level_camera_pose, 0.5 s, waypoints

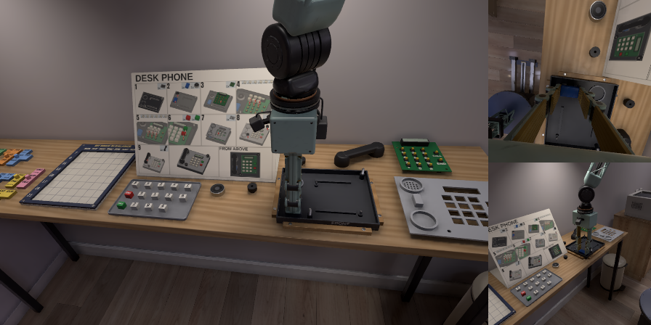R 67 478 478, -1 100 0, 18 0 98, 49. Camera 520, -6 61 79, 99 11 0
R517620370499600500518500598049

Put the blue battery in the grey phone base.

R517620370500600500519500598064
